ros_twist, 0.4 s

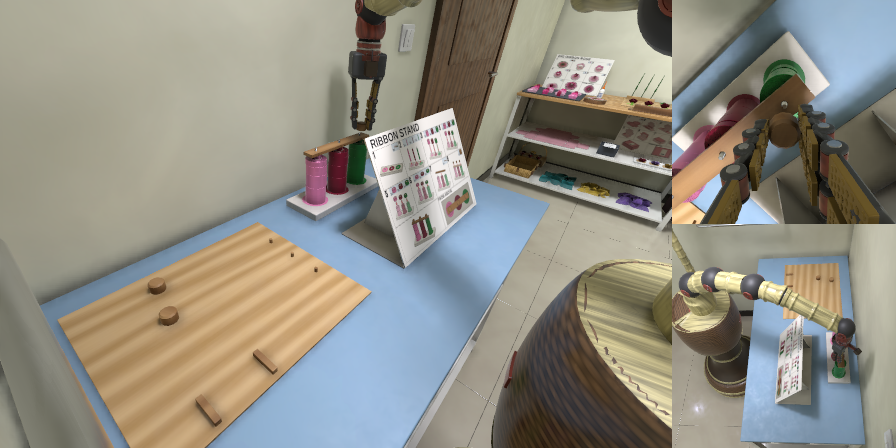R 743 -410 998, 0 0 -100, -70 -72 0, 27. Base. Camera 288 416 1262, 44 -70 -55, -83 -56 5

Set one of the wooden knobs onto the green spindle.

twist: {linear: {x: 0.009, y: -0.010, z: -0.010}, angular: {x: 0.00, y: 0.00, z: 0.00}}
gripper: {position: 0.018}
cmd_vel: {linear: {x: 0.000, y: 0.000}, angular: {z: 0.000}}
